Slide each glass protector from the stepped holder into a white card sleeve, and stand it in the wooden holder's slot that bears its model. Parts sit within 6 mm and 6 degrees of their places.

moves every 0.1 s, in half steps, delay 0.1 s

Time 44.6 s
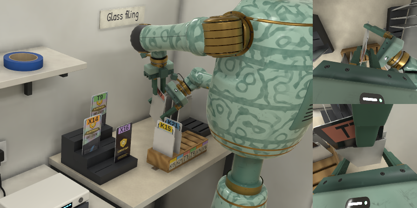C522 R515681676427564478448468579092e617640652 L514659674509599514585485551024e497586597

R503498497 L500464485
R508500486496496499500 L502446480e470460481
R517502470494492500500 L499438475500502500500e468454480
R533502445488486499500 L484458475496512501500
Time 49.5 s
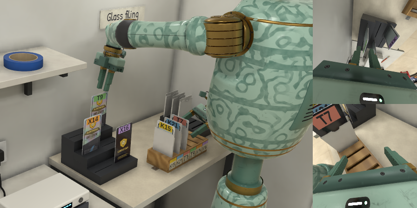C522 R548697671422555469463501593109e642642644 L460650644482596479579501438024e486581587

R511496557500540500500e502504471
R508496559500538500500
R506498558500538500500
R506498558500540500500
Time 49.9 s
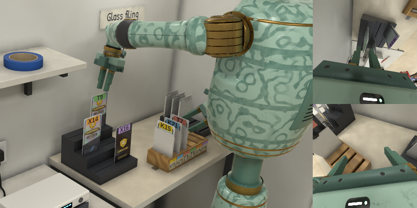C522 R550696684417555492491501600109e642642639 L461650644482596479579501438024e486581587

R507498556500540500500
R507498556502538501500
R505498556502538501500
R506498558500540500500
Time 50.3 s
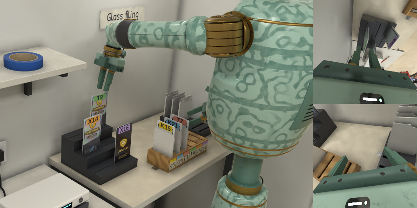C522 R551696697418554516520501598109e639643634 L460650644482596479579501438024e486581587

R506500560500540500500
R507502562500538500500
R506502564501538498500
R505502568501538498500
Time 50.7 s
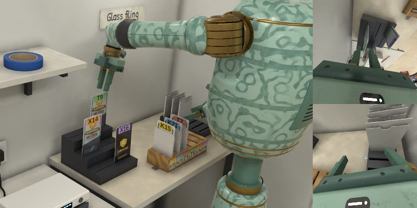C522 R553696710426554539547501588109e630644632 L460650644482596479579501438024e486581587

R506504558500530500500
R504502543500520500500
R502500523
hold
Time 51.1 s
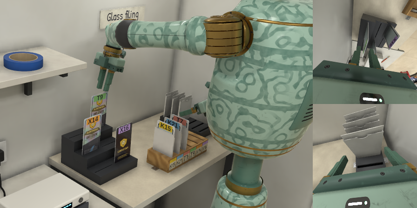C522 R554697722434554552563501578109e622644633 L460650644482596479578501438024e486581587

hold
hold
hold
R491506508 L502518501
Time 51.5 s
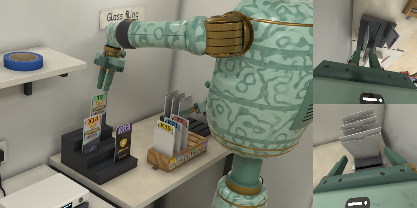C522 R554697722435555552563500578109e622644633 L460650644482596479579501438024e486581587

R480512517 L502536501
R475516522 L502544501
R476514518 L500540500
R487508511 L501526498
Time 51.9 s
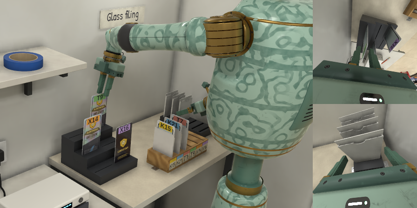C522 R549700725435555552563501578109e619643639 L461658644482596479579501438024e489586589

L501508498502500501500
hold
R501498498500502500460 L502498499500500500476
R501500498500502500460 L502498501
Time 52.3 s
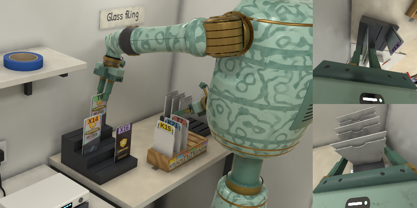C522 R548700726435555553563500578105e618643640 L461660644482596480579502438024e489587588

R500500500500500500460
R500500500500500500490
R500496500500500500490 L501496498
R500482500500500500490 L500480500
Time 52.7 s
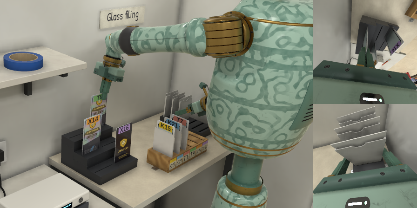C522 R548700726435555553563500577092e618643640 L461660644482596480578502438001e489586588

R500466500 L500462500e489472495
R499454496500498500500 L502452499501496498500
R495448490502494499500e503502482 L509452498502492499500
R482456474505484497500e514504487 L529458506503480497500
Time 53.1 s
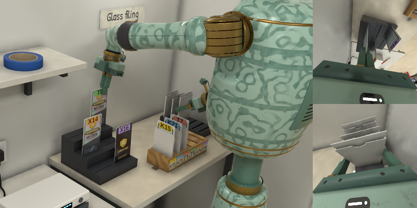C522 R548693726435555552562500578092e617643636 L461652644483596480580502439001e486581586

R471466456507476498500e520504489 L548464514506468495500
R464474444507470496500 L563464518506464495500
R462480437510466495500 L568460518506462495500
R462484437510464495500 L570458516506462493500
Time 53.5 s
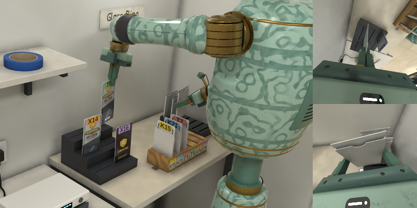C522 R542686716428555542547494588092e621643633 L472644647490598481591502459001e485575587

R463488439509464496500 L572456519508462494500
R465490442509462496500 L571456521508462494500
R466492444510462495500 L571456521506462493500
R467494447510464495500e520498531 L571456521506462495500
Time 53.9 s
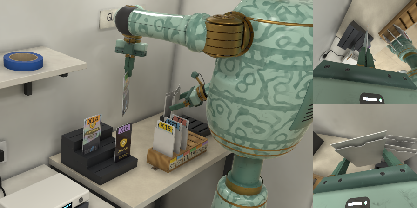C522 R534683703420555526521485597092e624644635 L487635652498599486599500487001e485569589

R469496449508466494500e517498536 L569456520507460496500
R472498452508464494500e509498534 L567458521508460494500
R472496454509464496500 L566462523508462494500
R473496457509464496500 L564466525506462493500
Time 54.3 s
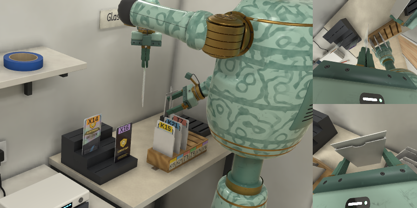C522 R527683692418557509495478597092e626643642 L502626656505600492599496516001e487562591

R474496459510464495500 L562472524506462493500
R474496461510464495500 L559482527508462494500
R474496461510464495500 L552492530507464496500
R471496463508466494500 L536506525505474497500
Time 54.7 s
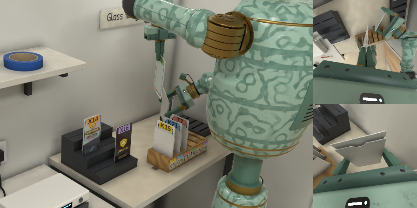C522 R521682683420560491469472591092e624642648 L515621662510599499590491543001e491558594

R471496464508468494500 L520514518505484497500
R477496472507474496500 L508512509
R483496480505484497500
R491496489502492499500 L502500499500500500500
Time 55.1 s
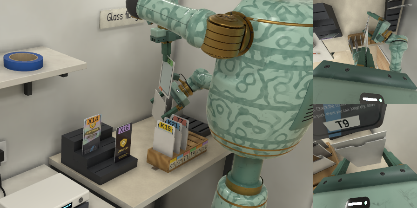C522 R516682677426564479449468580092e618640653 L518623666512599503585489552001e492559596

L502498499
hold
hold
hold
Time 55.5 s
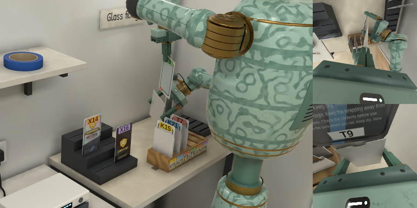C522 R515681676427564477448468579092e618640653 L518623666512599503585489552001e492559596

hold
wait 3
L488514499500498500500
L478528496
L479524494502498501500
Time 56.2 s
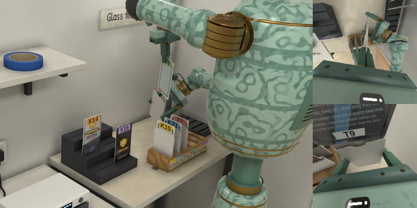C522 R515681676427564477448468579092e618640653 L516626665512599503584489552001e491561595

L483512495
L490508497
L496508501
L496508505
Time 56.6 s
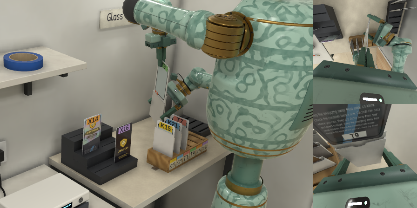C522 R515681676427565477447468579092e618640653 L514628665512599504584488553001e490563594

L496506507
R502498501 L498506508
L498510506
L501518502504500501500
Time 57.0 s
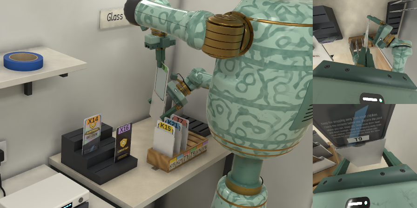C522 R515681676427564477447468579092e618640653 L513630667512599504584488553001e491565595

L503528497510500503500
L506544495515498504500
L506560500515498504500
L505574512510498503500
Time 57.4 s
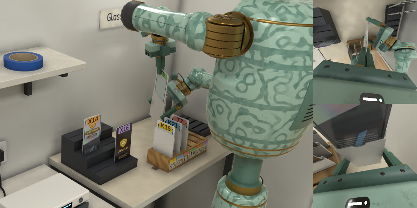C522 R515681676427564477447468579092e618640653 L514640667510599513584484551001e488570592

L503582526504500501500e525550520
L500578529e533548524
L500568527e535544525
L499548516
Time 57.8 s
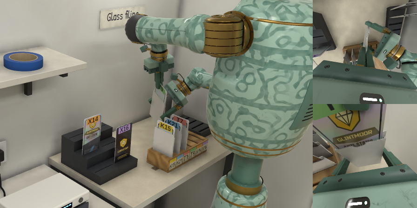C522 R515681676427564477448468579092e618640653 L514656672510598515585484551001e495581597

L499526510500500500523
L501510504
hold
hold
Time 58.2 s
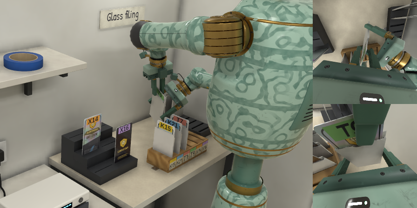C522 R515681676427564477448468579092e618640653 L514660673510598514585484551024e497584598

L501496498
L500480494
R502500499 L500462485
R511500491496496499500 L502446478
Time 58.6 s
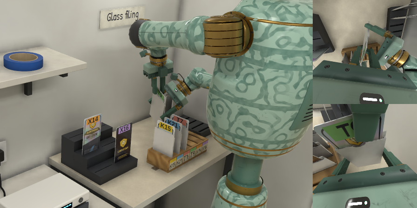C522 R515681676427564477448468579092e618640653 L514656672510598515585484551024e494581597

R526500481494492500500 L498440472500502500500
R550502464487486501500 L483460464498512501500
R567504449482480499500 L465490455493522504500
R577502437480476498500 L451510446490530505500
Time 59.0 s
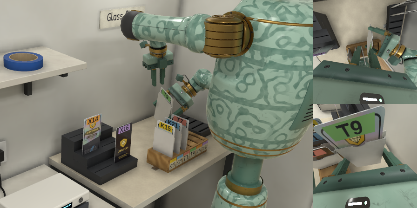C522 R525682669430562465440475576092e626641653 L510648665509599512589486544024e488575591

R576500430480474498500e556500495 L442516440488536505500
R571502429480474498500e546500492 L439516437488538505500
R562506430480476498500e538500492 L439514439490536505500
R545508444484482497500 L440514441490536507500
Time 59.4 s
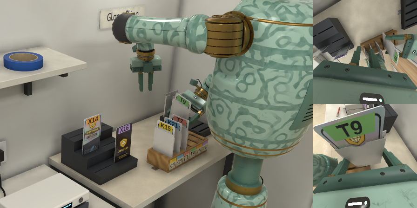C522 R540682654438557445427486567092e637641651 L498652651507600502598493520024e482577582

R527506464490488499500 L445512447490534507500
R513504483 L458510459490528505500
R504502495498498499500 L473506471493518502500
L485502485498508501500
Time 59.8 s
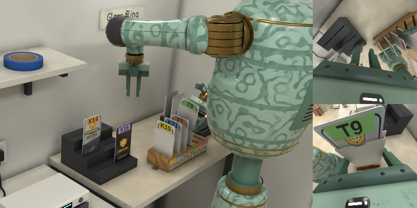C522 R543683649442554439424489564092e639641651 L488654642503600495600497499024e479578577

hold
hold
hold
hold
R507504506498498501500 L493500490498506501500
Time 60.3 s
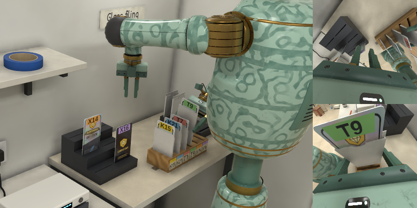C522 R543683650442554439424489564092e639641651 L488654642503600495600497498024e479578576

R511508512 L479502479495514503500
R508510509 L462506464493524504500
R503512503 L451510453492532506500
R503510497 L445512445490536505500
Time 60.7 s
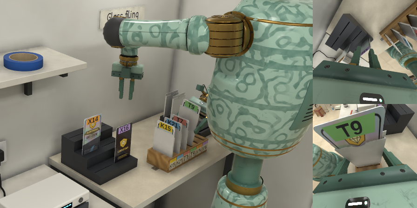C522 R545686651442553438423490563092e639641652 L480655635498599490598500482024e477578572

R506510495 L443510444490536505500
R505512497 L443510446490536507500e488496469
R500516500497500497500 L443512446490536507500
R497526503492500491500 L445512447490536507500
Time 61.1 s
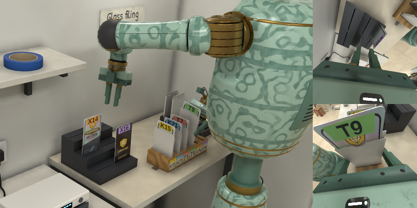C522 R545688651442553438423490563092e638641651 L468658623490598483590502456024e474578565

R493536504491498487500 L450514450490534505500
R493540504493500490500 L461510462492526506500
R497538503496500493500 L476506476494516505500
R499528502 L489502488498508501500
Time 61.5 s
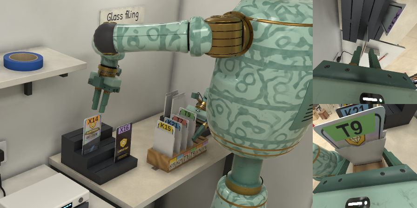C522 R544697652446553434422500563092e631641654 L459660614483597480579502439024e473579559

R499518502501500498517
R500508500
hold
hold
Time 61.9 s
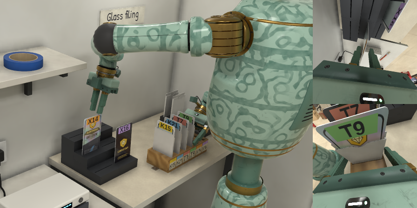C522 R544699652447554434422500563109e629641654 L459660614483596480578501438024e473580559

R501498502
R511492513
R520486525500502500500
R524486534500508500500
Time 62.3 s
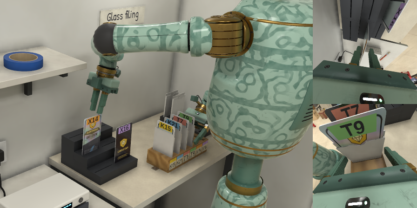C522 R546698655447554435423500564109e632640655 L459660614483596480578501438024e473580559

R521490542500514500500e525498501
R517496549499524502500e526500491
R514502554498534499500e527502485
R509502557500538500500
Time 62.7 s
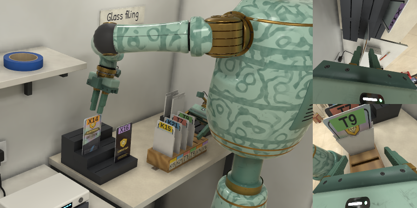C522 R550697665436554445435501576109e637640654 L459660614483596480579501438024e473580559

R505502556500540500500
R503502555500540500500
R498500556500538500500
R496500557500538500500
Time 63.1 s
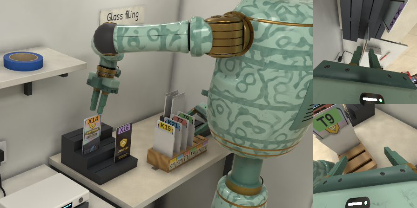C522 R550697677423554465459501591109e641641650 L459660614483596480579501438024e473580559

R494500557500540500500
R494498557500540500500
R492498556502540501500
R492496558502540501500
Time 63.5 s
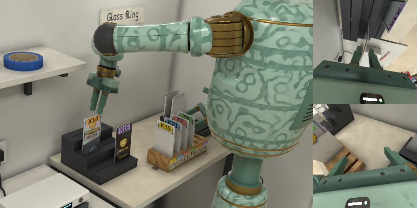C522 R549697690416554489488501599109e641641647 L459660614483596480579501438024e473580559

R492498558500538500500
R493498560501538498500
R493498560501540498500
R493496560500540500500e466506480
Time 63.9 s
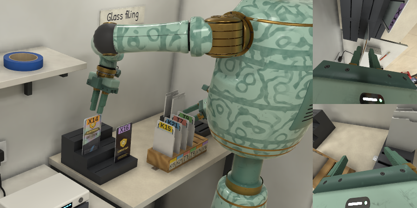C522 R547697703417554513516501599109e637642644 L459660614483596480579501438024e473580559

R495498559500540500500
R495500561500540500500
R496498563500540500500
R498500564501538498500
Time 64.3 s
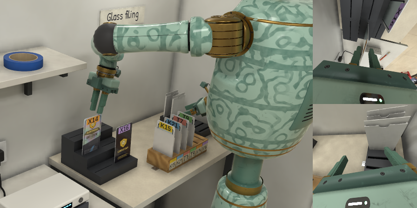C522 R546697717424554536544502590109e628643641 L459660614483596480579501438024e473580559

R499500562501536498500
R498500549501530498500
R497498532501520498500
R497498516500510500500
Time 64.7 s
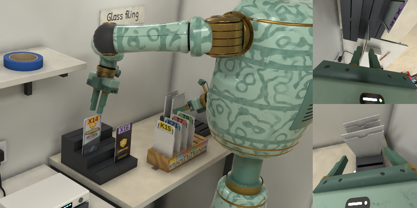C522 R546697727434555552562501579109e618642641 L459660614483596480579501438024e473580559

R499500504
hold
hold
hold
R491506510 L501518498
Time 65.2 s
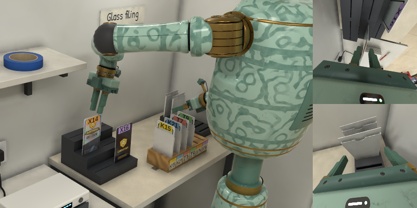C522 R546697728435555552563501578109e617642641 L459660614483596480579501438024e473580559

R480514517 L502536499
R475516520 L502544501499500502500
R476514518 L500542500
R487508511 L501526498
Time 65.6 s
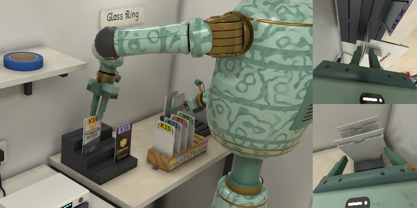C522 R542700732435555552563501578109e613640648 L459668614482596480579502438024e474585561

R497502503
hold
R501500498501500498460 L502498499500500500476
R500500500501500498460 L500498500
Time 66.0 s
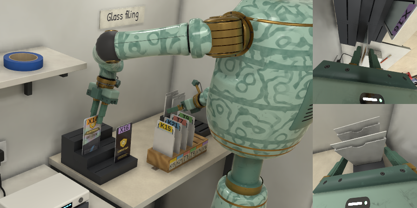C522 R541700733435555552563501578109e613640649 L459670614482596480578502438022e475585561

R500500500500500500460
R501500498500500500490
R501496498500500500490 L502496499
R500482500500500500490 L502480499
